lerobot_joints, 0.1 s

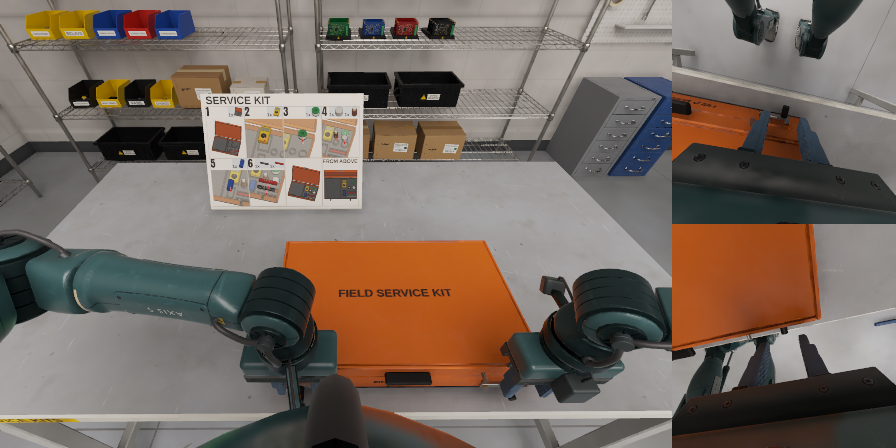R joints 80 77 -107 138 -112 75 -116, 274 -275 82, -1 0 -100, 1 -100 0, 41. L joints 68 27 -92 128 -114 92 -80, 276 53 84, 0 -1 -100, 1 100 -1, 38. Torso joints 442. Base. Head 0 43. Camera 112 0 556, 73 0 -68, 0 -100 0
{"right_j1.pos": 80.3, "right_j2.pos": 76.9, "right_j3.pos": -107.0, "right_j4.pos": 138.5, "right_j5.pos": -111.5, "right_j6.pos": 74.8, "right_j7.pos": -115.8, "right_grip.pos": 37, "left_j1.pos": 67.6, "left_j2.pos": 27.3, "left_j3.pos": -92.4, "left_j4.pos": 127.8, "left_j5.pos": -113.6, "left_j6.pos": 91.7, "left_j7.pos": -80.0, "left_grip.pos": 35, "t1.pos": 442.4, "forward.pos": 0.0, "left.pos": 0.0, "turn_left.pos": 0.0, "pan.pos": -0.1, "tilt.pos": 43.0}

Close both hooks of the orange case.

{"right_j1.pos": 77.0, "right_j2.pos": 75.3, "right_j3.pos": -108.5, "right_j4.pos": 135.8, "right_j5.pos": -115.2, "right_j6.pos": 71.6, "right_j7.pos": -115.4, "right_grip.pos": 29, "left_j1.pos": 65.3, "left_j2.pos": 27.7, "left_j3.pos": -95.1, "left_j4.pos": 126.3, "left_j5.pos": -117.6, "left_j6.pos": 89.4, "left_j7.pos": -80.8, "left_grip.pos": 29, "t1.pos": 442.3, "forward.pos": 0.0, "left.pos": -0.1, "turn_left.pos": 0.0, "pan.pos": -0.1, "tilt.pos": 43.0}
